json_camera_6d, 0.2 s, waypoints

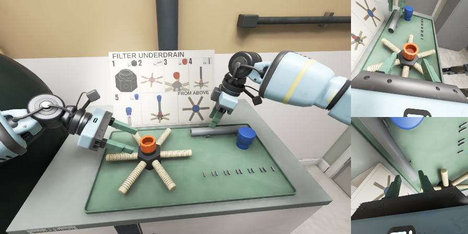R 134 10 566, -29 75 60, -20 56 -80, 46. L -129 66 459, 85 38 37, 8 60 -80, 66. Base. Head -6 37. Camera 430, 0 -80 -60
{"right": {"position": [0.134, 0.010, 0.566], "rotation": [0.935, 0.353, 0.015, -0.199, 0.563, -0.802], "gripper": 0.046}, "left": {"position": [-0.129, 0.066, 0.459], "rotation": [0.520, -0.705, -0.481, 0.079, 0.601, -0.795], "gripper": 0.066}, "base": [0.000, 0.000, 0.000], "head": [-0.099, 0.641]}

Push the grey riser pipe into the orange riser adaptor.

{"right": {"position": [0.155, 0.010, 0.579], "rotation": [0.945, 0.249, 0.211, 0.026, 0.586, -0.810], "gripper": 0.046}, "left": {"position": [-0.123, 0.064, 0.459], "rotation": [0.476, -0.724, -0.499, 0.079, 0.601, -0.796], "gripper": 0.066}, "base": [0.000, 0.000, 0.000], "head": [-0.098, 0.641]}
